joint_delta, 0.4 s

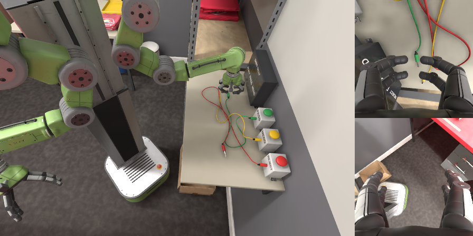R joints 99 -57 68 88 94 -144 50, 193 -391 89, 59 14 -79, 15 -99 -7, 126, tips 18 -74 147, 18 74 147, -18 74 147, -18 -74 147. L joints 56 -27 68 65 29 -112 14, 289 567 78, 2 27 -96, -82 -54 -17, 22, tips 18 19 131, 18 -19 130, -18 -20 131, -18 19 130. Torso joints 841. Base. Camera 602 -109 776, -42 39 -82, 65 76 2

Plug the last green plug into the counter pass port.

L536512468484473562552499t500500500i500499501m500499500r500500500 B500500500
